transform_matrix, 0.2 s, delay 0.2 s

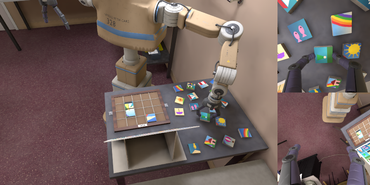R 351 -209 434, 0 0 -100, 0 100 0, 126, tips 0 -74 146, 0 74 147. L 238 616 34, 0 0 -100, -20 98 0, 45, tips 0 31 146, 0 -31 146. Base. Camera 893 550 860, -58 -32 -75, -47 88 -1
right matrix: -1.000 0.000 -0.001 0.351 0.000 1.000 0.000 -0.209 0.001 0.000 -1.000 0.434; gripper: 0.126; thumb: 0.000 -0.074 0.146; index: 0.000 0.074 0.147
left matrix: -0.979 -0.203 0.003 0.238 -0.203 0.979 -0.001 0.616 -0.003 -0.001 -1.000 0.034; gripper: 0.045; thumb: 0.000 0.031 0.146; index: 0.000 -0.031 0.146
base: 0.000 0.000 0.000

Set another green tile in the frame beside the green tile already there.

right matrix: -1.000 0.000 0.000 0.351 0.000 1.000 0.001 -0.209 0.000 0.001 -1.000 0.434
left matrix: -1.000 -0.004 0.001 0.266 -0.004 1.000 0.000 0.533 -0.001 0.000 -1.000 0.057; gripper: 0.030; thumb: 0.000 0.019 0.143; index: 0.000 -0.013 0.143
